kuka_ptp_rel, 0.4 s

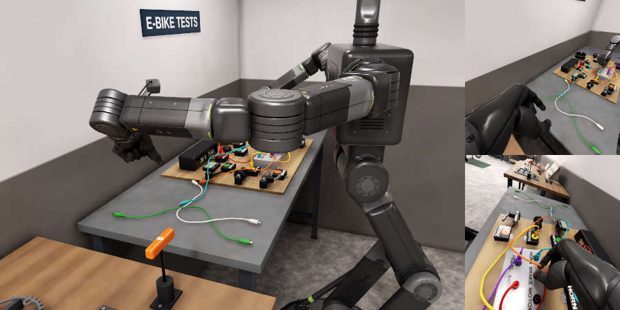R joints 44 92 -78 96 137 -50 -73, 280 -426 914, -22 17 -96, 61 79 0, 0, tips 15 38 123, 16 55 124, 7 43 71, -10 40 63, -21 40 57. L joints 87 51 -86 60 135 -78 -29, 521 277 1113, -41 -40 -82, -71 71 0, 10, tips 15 -29 124, 15 -65 126, 6 -44 74, -10 -40 65, -22 -39 59. Torso joints 388. Base. Camera 238 1059 1421, 11 -93 -35, -99 -11 -2

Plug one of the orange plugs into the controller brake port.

R: PTP_REL {A1 -0.37, A2 -0.52, A3 -0.33, A4 -0.59, A5 0.29, A6 0.39, A7 -0.71}
R: SET_middle({middle_x 0.1, middle_y 0.2, middle_z -4.2})
R: SET_ring({ring_x 0.1, ring_y 0.0, ring_z -2.8})
R: SET_little({little_x -0.7, little_y 0.4, little_z -2.5})
L: GRIP(10.1)
